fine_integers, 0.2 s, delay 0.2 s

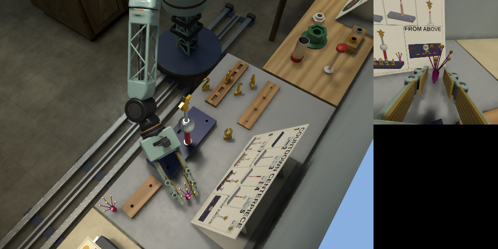R 771 -972 47, 80 -31 -51, -36 -93 0, 44. Base. Camera 980 -1179 1077, -32 36 -87, 79 61 -4
77147,-97236,4708,25423,-4740,14398,4411,0,0,0

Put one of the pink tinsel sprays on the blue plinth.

77150,-97240,4703,25409,-4742,14394,410,1,-4,-1
